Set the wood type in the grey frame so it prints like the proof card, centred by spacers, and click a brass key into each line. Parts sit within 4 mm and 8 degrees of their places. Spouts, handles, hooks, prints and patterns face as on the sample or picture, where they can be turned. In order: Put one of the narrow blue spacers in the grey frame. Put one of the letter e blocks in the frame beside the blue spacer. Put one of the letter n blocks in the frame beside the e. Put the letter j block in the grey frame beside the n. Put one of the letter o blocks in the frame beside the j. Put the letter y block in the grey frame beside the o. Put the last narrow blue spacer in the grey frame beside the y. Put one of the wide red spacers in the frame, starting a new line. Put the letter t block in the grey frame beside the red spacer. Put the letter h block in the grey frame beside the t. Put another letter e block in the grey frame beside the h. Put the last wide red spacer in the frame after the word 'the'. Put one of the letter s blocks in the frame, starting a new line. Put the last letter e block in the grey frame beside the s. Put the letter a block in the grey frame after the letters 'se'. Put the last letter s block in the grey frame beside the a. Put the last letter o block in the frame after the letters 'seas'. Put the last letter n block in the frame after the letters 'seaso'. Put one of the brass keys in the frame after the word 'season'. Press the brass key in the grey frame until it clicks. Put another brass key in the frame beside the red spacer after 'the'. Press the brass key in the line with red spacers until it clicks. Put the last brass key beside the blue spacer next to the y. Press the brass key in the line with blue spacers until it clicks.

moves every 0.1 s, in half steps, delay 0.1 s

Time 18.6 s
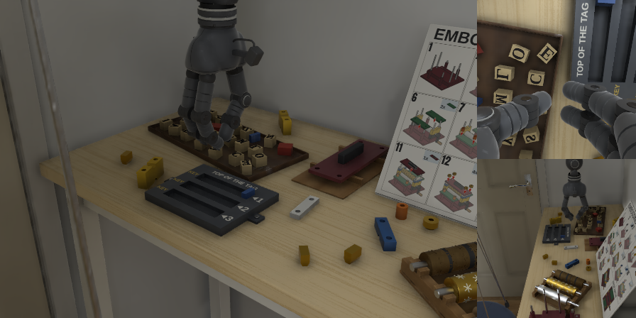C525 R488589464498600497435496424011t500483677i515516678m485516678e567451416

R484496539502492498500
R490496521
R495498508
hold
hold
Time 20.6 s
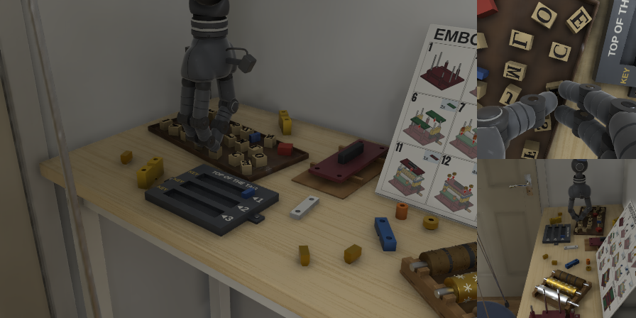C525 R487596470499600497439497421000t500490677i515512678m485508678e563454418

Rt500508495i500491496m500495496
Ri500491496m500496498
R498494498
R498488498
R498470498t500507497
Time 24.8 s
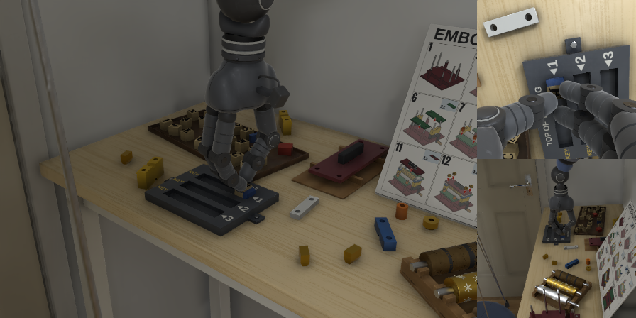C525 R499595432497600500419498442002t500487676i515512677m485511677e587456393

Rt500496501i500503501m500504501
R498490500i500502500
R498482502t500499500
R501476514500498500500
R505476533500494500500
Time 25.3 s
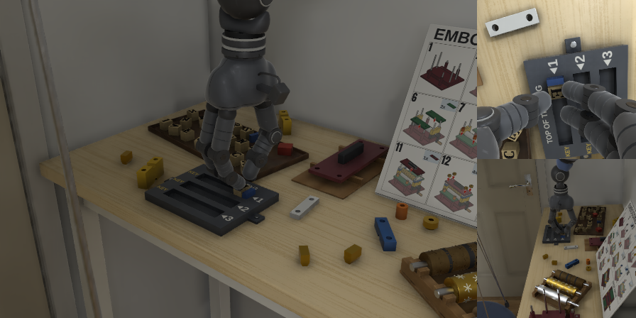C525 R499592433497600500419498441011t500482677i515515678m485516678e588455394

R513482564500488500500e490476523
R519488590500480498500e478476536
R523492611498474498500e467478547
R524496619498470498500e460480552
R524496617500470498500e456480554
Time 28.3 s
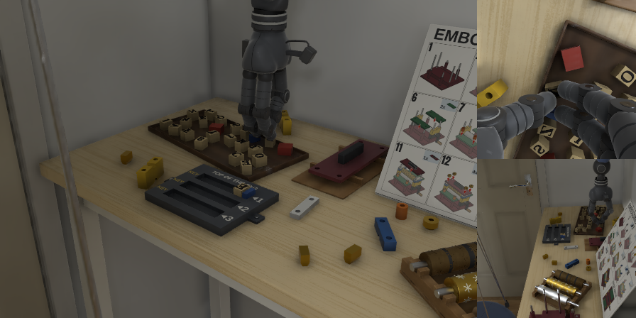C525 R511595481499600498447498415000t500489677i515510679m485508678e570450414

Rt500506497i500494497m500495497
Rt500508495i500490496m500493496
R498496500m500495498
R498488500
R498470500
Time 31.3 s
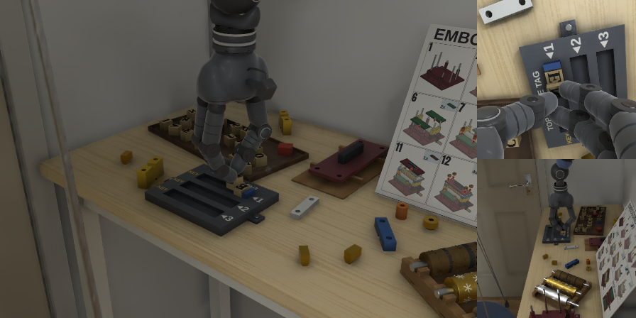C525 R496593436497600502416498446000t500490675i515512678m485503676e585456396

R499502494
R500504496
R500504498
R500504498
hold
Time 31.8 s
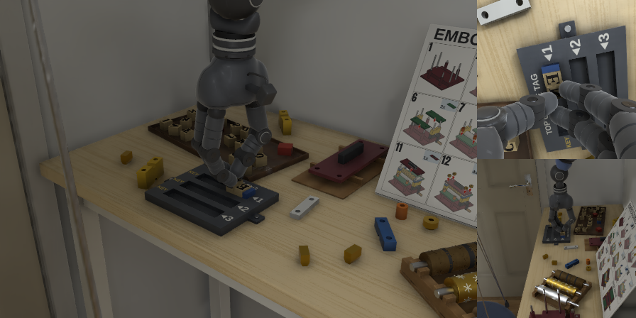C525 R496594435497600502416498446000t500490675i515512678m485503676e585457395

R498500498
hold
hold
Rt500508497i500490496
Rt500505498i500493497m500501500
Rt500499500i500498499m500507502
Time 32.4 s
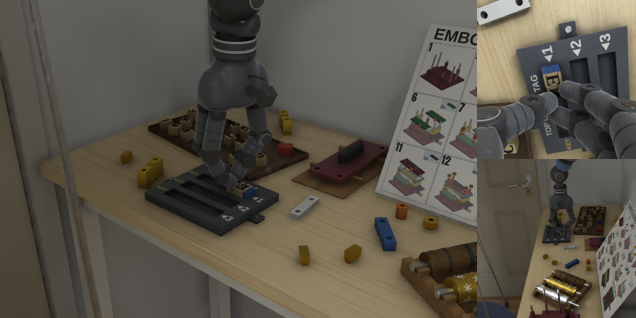C525 R496595435497600502416498446000t500490675i515512678m485503676e586457395

Rt500495501i500502500m500511502
Rt500494501i500503499
Rt500495501i500503500
R498496500t500496500i500503500m500504500
R498490500t500498500
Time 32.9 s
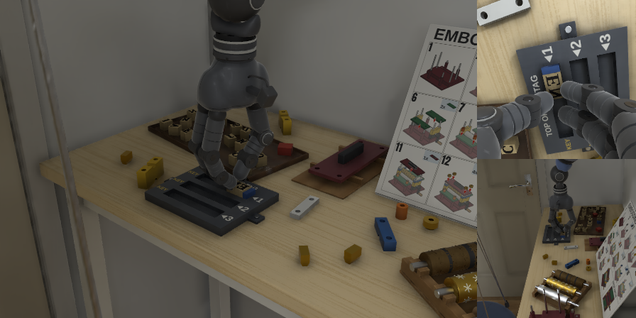C525 R496595435497600502416498446008t500484677i515514678m485514678e586457395

R498482502500498500500
R497476514500490500500
R494476534500476498500
R491482565500452498500
R487488587500428496500e453466565
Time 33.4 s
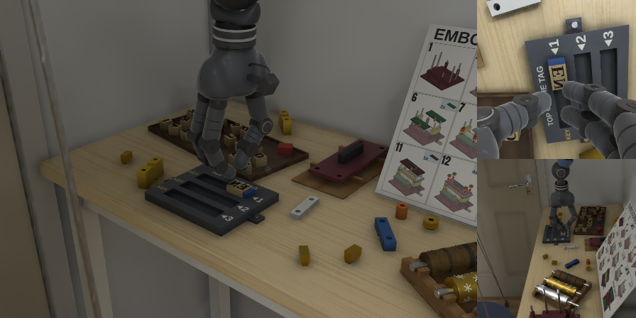C525 R495590440497600502424499435011t500483676i515516678m485516678e583453400

R488494597500414496500e444462573
R488494597500408496500e438464572
R490496595498406496500e437466568
R488494597500408498500e431466567
R489496587500424498500e436470558
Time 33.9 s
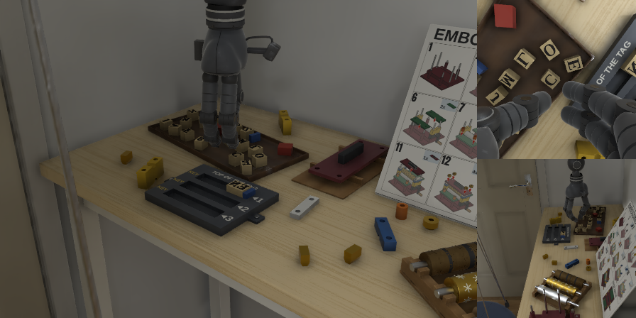C525 R493590466500600498494498400011t500483676i515516678m485516678e566443419

R490494573500444498500
R493496550500466498500
R497496530502482500500
R497498512
hold
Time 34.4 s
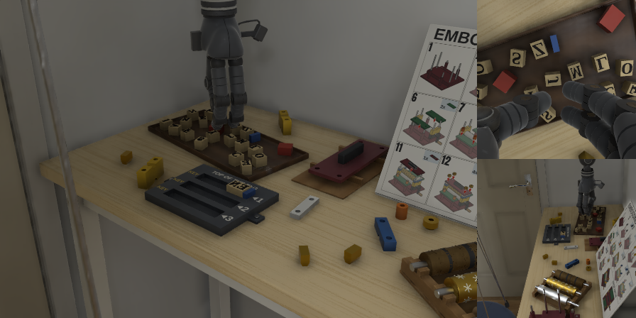C525 R491589481500600498531498405011t500483676i515516678m485516678e558439426

R498498498500500498500
R498498498
hold
R500504500
R504512500
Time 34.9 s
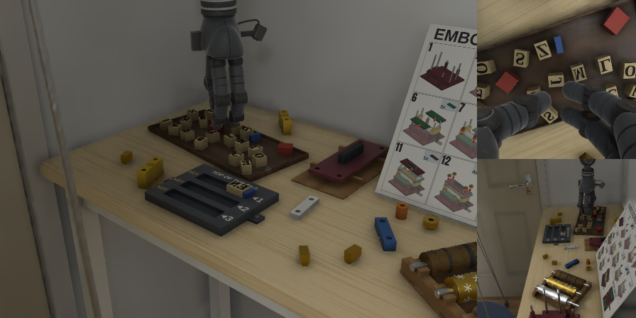C525 R491589481501600498531498405011t500483676i515516678m485516678e557439426

R506516499
R504516500
R502516500
R498514500
R496510498
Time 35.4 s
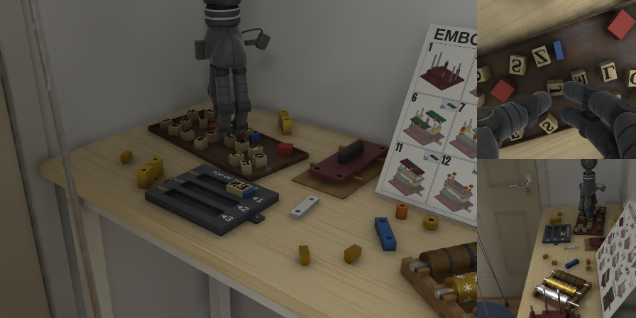C525 R493594481501600498531497405011t500483676i515516678m485516678e556443426

R496506498t500502500i500498500m500498500
Rt500505500i500495500m500496500
R498498500
Rt500505500i500495500m500496500
Rt500505500i500495500m500496500
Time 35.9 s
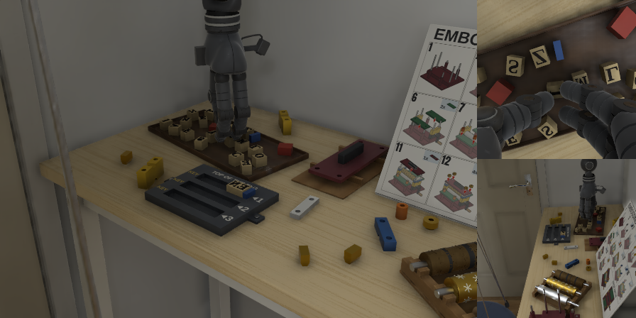C525 R493596481501600498531498405003t500487677i515512678m485513678e556443426

Rt500505500i500495500m500496500
Rt500499500i500500499m500496500
Rt500503498i500496498m500499499
Rt500507496i500493496m500497498
Rt500511495i500490496m500495497
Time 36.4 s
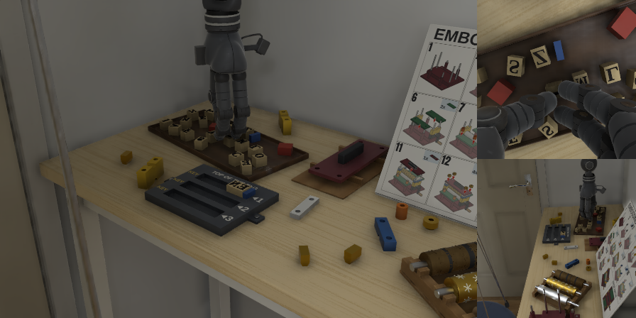C525 R493595481501600498531498405000t500489676i515511679m485508677e556443426

hold
R498496498
R498492498
R498474500
R498456498498502500500
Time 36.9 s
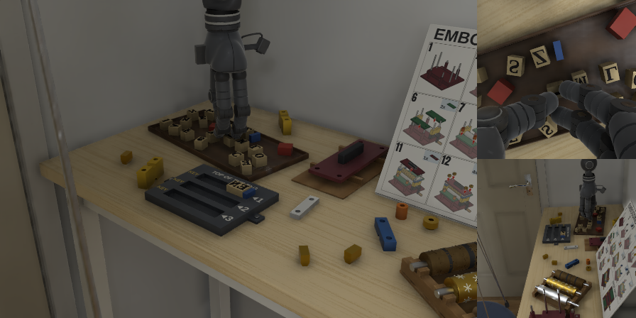C525 R493595481501600498531498405000t500491676i515512679m485505675e556443426

R497452472500520500500
R496460439500542498500
R499474415500566498500e553510459
R498488407500582500500e555524451
R496496401500590500500e556536446
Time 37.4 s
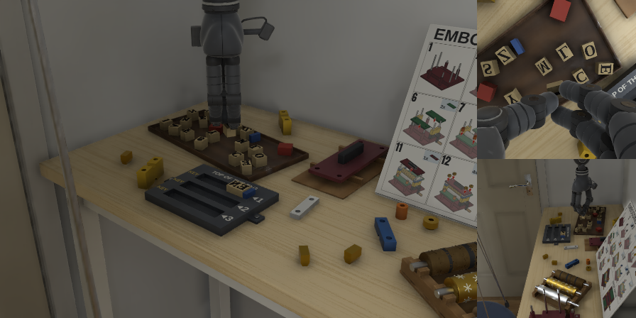C525 R493585468501600498495498400000t500491676i515512679m485505675e565440420

R494498401500590500500e552542443
R494500405500588500500e548538445
R495504411500574500500
R496506427500556500500
R497508451500534500500
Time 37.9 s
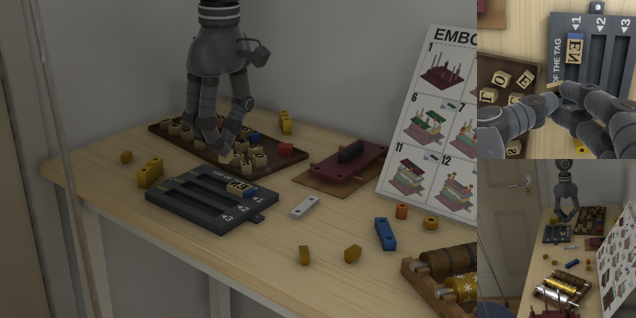C525 R492586442500600500426500433000t500491676i515512679m485505675e580451404

R497510474498518500500
hold
hold
R498498500
R498498498
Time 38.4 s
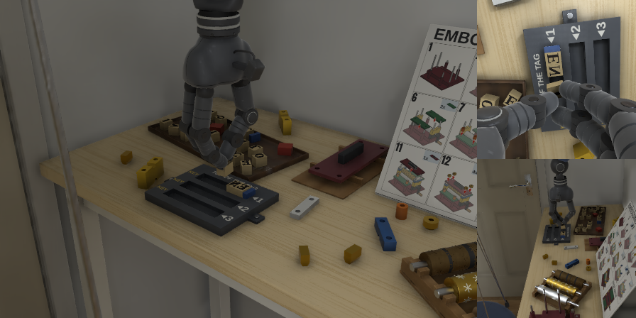C525 R492588439500600499421499439000t500491676i515512679m485505675e580453403

R498498498500502502500
R502506498502514504500
R506516499501524506500
R504518498502520504500
R500514498502508502500
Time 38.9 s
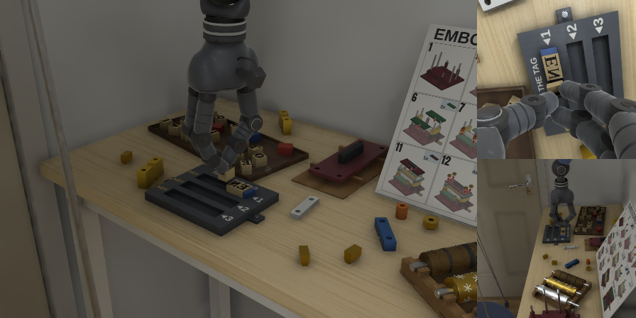C525 R493590439497600500414497448000t500491676i515512679m485505675e583455399

R498510500
R498508500
R496504498
R495502493
R497502494
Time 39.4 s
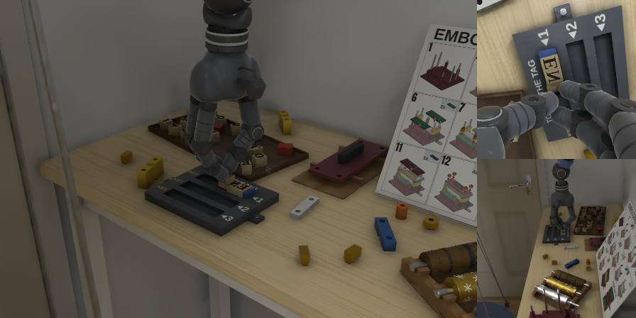C525 R493593438496600501414497450000t500491676i515512679m485505675e583458398

R500504496
R500504498e502498498
R500504498
hold
hold
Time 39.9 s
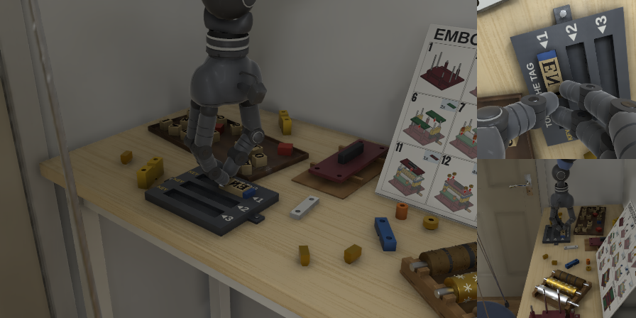C525 R493595438496600501414497450000t500491676i515513679m485505675e583458398

hold
Rt500509496
Rt500506497i500491496m500501500
Rt500499500i500497498m500506502
Rt500494501i500501499m500509503
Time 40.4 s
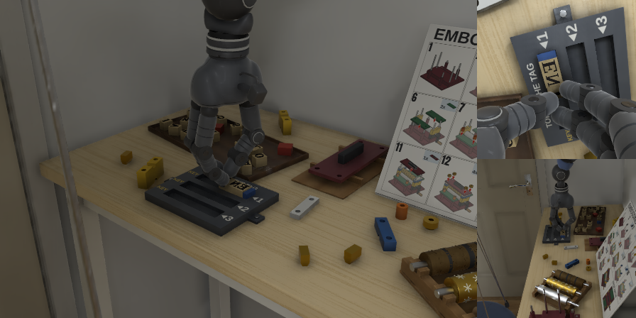C525 R493595438496600501414497450000t500491676i515513679m485506676e583458398

Rt500493501i500502499m500508502
hold
hold
hold
Rt500499500i500502500m500502500
R498490500
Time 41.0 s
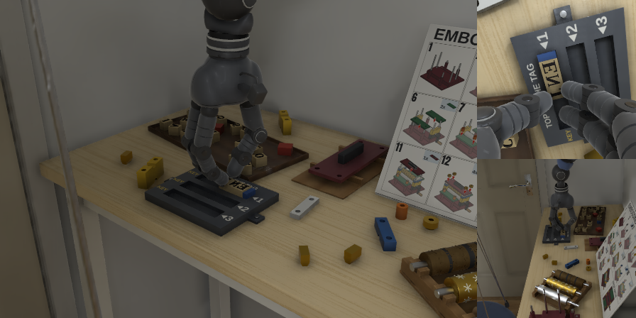C525 R493595438496600501414497450008t500484677i515514678m485514678e583458398

R500482500
R506476515500502500500
R515476534498504500500
R529480567498508498500
R541486593498512498500e490476523
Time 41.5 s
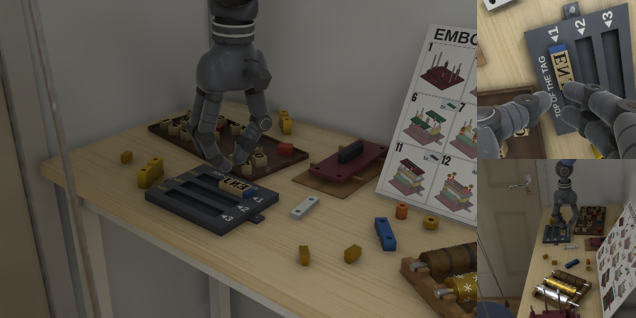C525 R497590445496600500412497452011t500483677i515516678m485516678e583454399

R543492591498510498500
R536494574498508498500
R523496549
R513496530500502498500
R505496511
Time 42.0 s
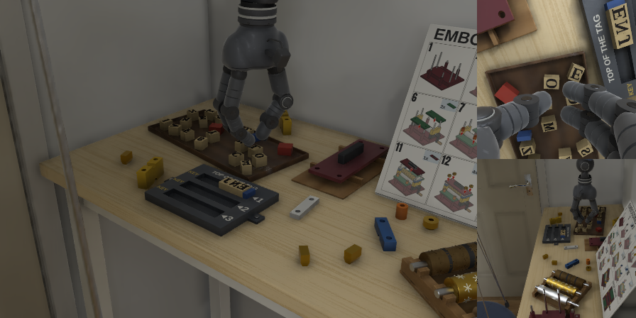C525 R505589462497600498409497458011t500483677i515516678m485516678e581451403

hold
R498498500
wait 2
R498498498
R498502496
R501508492
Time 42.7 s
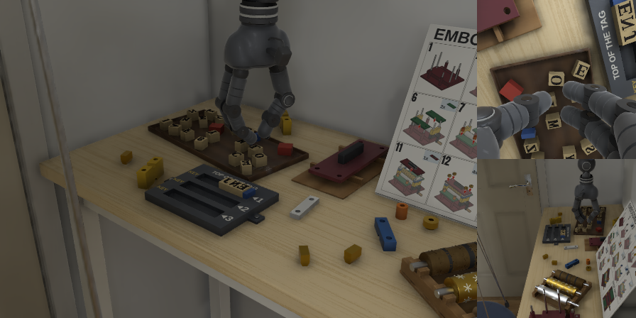C525 R506589463498600499409497458011t500483677i515516678m485516678e580451404

R501514490500502500500
R501518492
R501518494
R498514498
R496510498
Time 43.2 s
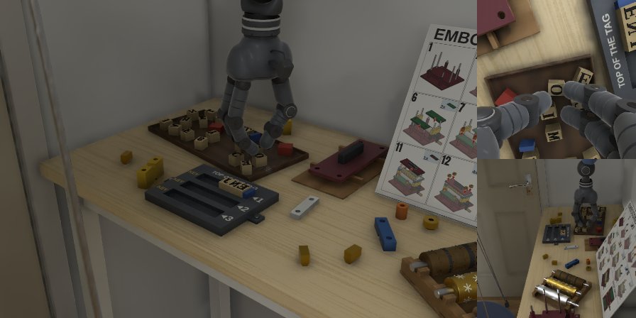C525 R506594462498600499409497459011t500483677i515516678m485516678e580454403

R496506498
R498504498t500506500i500495500m500495500
R498500500
Rt500506500i500495500m500495500
Rt500506500i500494500m500495500
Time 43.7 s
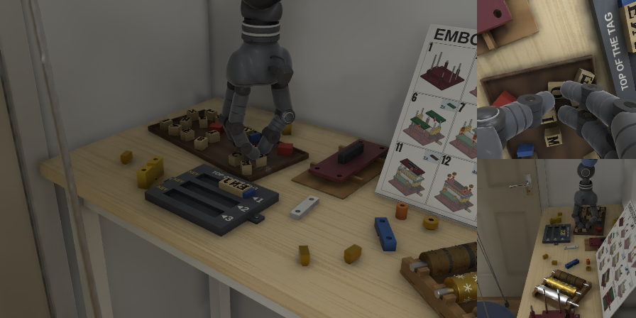C525 R506596462498600499409497459003t500487677i515513678m485512678e580455403

Ri500499500m500495500
Rt500503498i500496498m500499499
Rt500506496i500494497m500497498
Rt500509495i500491496m500495497
R498496498
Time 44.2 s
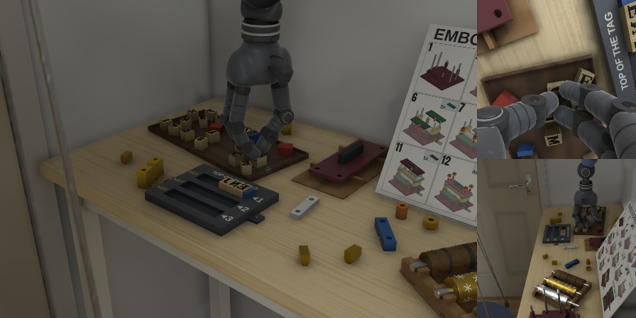C525 R506596462498600499409497459000t500491676i515513679m485506676e580455403

R498494498i500490496
R498482500m500498499
R498462500
R489452489502496500500e508474501
R473456469502488498500e506474503
